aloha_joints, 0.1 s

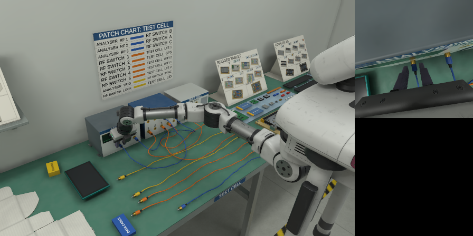R joints 3 93 -96 59 74 -73 59, 928 292 861, 43 0 -90, 1 -100 1, 28. Torso joints 582. Base. Camera -65 755 1666, 66 -54 -52, -62 -78 2
[0.058, 1.629, -1.669, 1.038, 1.291, -1.278, 1.032, 0.25, 0.582, 0.000, 0.000, 0.000]

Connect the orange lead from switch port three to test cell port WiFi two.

[0.141, 1.680, -1.661, 1.185, 1.314, -1.325, 1.110, 0.28, 0.583, 0.000, 0.000, 0.000]
